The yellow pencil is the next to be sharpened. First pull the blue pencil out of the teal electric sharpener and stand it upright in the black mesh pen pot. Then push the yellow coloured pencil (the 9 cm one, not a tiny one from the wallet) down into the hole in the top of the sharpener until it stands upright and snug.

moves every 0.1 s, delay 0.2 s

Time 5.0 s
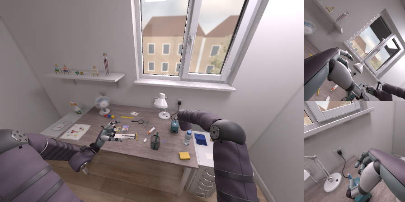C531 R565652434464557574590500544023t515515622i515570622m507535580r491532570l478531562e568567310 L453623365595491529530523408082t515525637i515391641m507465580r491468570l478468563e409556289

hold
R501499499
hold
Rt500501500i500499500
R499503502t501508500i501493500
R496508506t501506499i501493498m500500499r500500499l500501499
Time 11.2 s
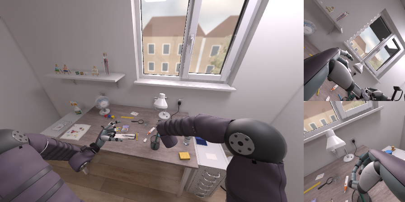C531 R519641394449558564579503561000t517534621i518546622m507535572r491534563l478533557e560547288 L453623366595491529530523408082t515525637i515391641m507465580r491468570l478468563e409556289

R508523532487498489500t499492501i498512501m499500503r500499506
R508527537485497487500m499500503
R508529541483497486500i500502500r500500501
R509531543483497485500m500500503
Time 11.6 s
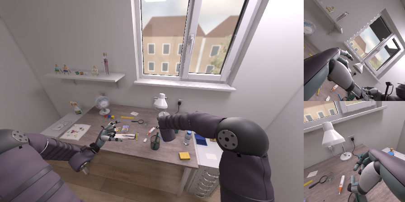C531 R521648403455570555579502562008t516525622i516559623m506535576r491532570l478532562e557552295 L453623366595491529530523408082t515525637i515391641m507465580r491468570l478468563e409556289

R508532543482497485500
R506534539482496485500t500500499m500500502
R504537535482496485500
R500540528482496485500m500500501
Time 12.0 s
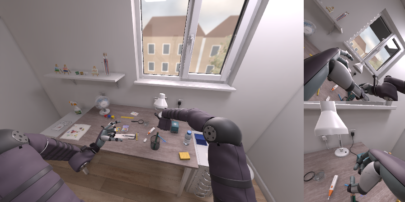C531 R524659416467586539577501563008t516524622i516560623m506535579r491532570l478532562e558564308 L453623366595491529530523408082t515525637i515391641m507465580r491468570l478468563e409556289

R497543522482497484500
R493546514482497484500
R489548507482497485500
R487547502483497486500
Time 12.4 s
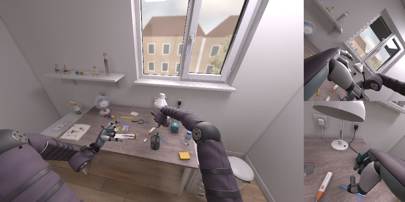C531 R524673423481596520575501566008t516525621i516560623m506535580r491532570l478532562e554582320 L453623365595491529530523408082t515525637i515391641m507465580r491468570l478468563e409556289

R485545499484497487500
R486540497487498488500
R488535497489498490500
R491527497491499492500
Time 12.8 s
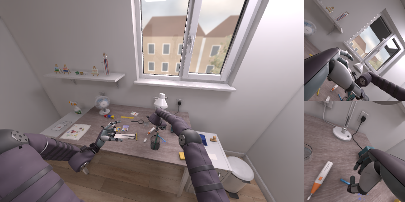C531 R521688423495600501573503568008t516525621i516560623m506535580r491532570l478532562e545601326 L453623365595491529530523408082t515525637i515391641m507465580r491468570l478468563e409556289

R494520497493499494500
R496513497496499496500
hold
hold
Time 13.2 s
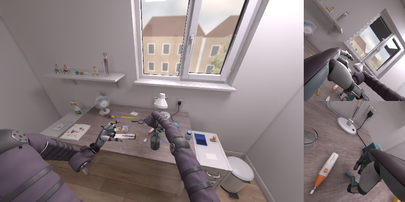C531 R518696422503600492573503569008t516525621i516560623m506535580r491532570l478532562e538614327 L453623365595491529530523408082t515525637i515391641m507465580r491468570l478468563e409556289

hold
hold
R500499499500500500500
hold
hold
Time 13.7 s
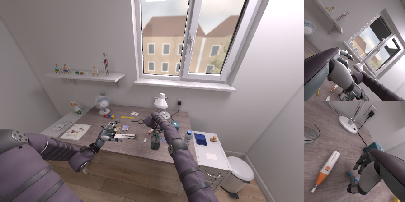C531 R518696422504600492572503569008t516525621i516560623m506535580r491532570l478532562e537615327 L453623365595491529530523408082t515525637i515391641m507465580r491468570l478468563e409556289

hold
hold
R501500499
R501502499
R501504499
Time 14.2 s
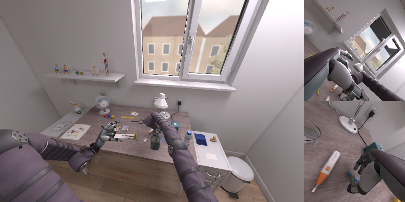C531 R518696422504600492572503569008t516525621i516560623m506535580r491532570l478532562e537616327 L453623365595491529530523408082t515525637i515391641m507465580r491468570l478468563e409556289

R501506499
R501506499
R501506499
R501506499
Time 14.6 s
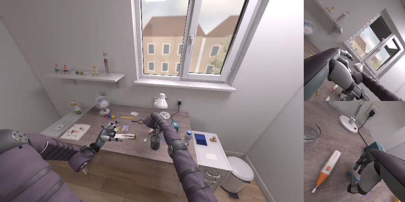C531 R518698422504600492572503569008t516525621i516560623m506535580r491532570l478532562e537618327 L453623365595491529530523408082t515525637i515391641m507465580r491468570l478468563e409556289

R501506499
R501506499
R501506499
R501506499
